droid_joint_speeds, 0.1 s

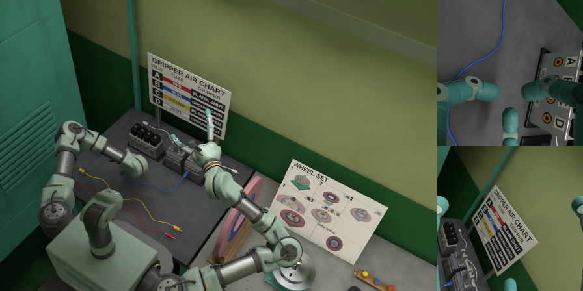R joints 98 41 -55 128 -139 64 -61, 484 -18 590, 66 75 -7, 75 -64 13, 142, tips 0 -82 147, 71 41 147, -71 41 147. L joints 90 42 -121 109 78 -105 -11, 538 351 78, 41 53 -75, 41 62 67, 26, tips 0 22 132, 18 -10 132, -18 -10 132. Torso joints 389. Base. Camera -321 -472 1637, 58 27 -77, 52 -85 9

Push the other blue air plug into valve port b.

[-0.02, 0.00, 0.00, 0.02, -0.02, 0.00, 0.01, 0.00, 0.000, 0.000, 0.000, 0.000, 0.000, 0.000, 0.000, 0.000, 0.000, -0.15, 0.15, 0.10, -0.79, 0.35, 0.20, -0.12, 0.80, 0.000, 0.000, 0.000, 0.000, 0.000, 0.000, 0.000, 0.000, 0.000, 0.008, 0.000, 0.000, 0.00]
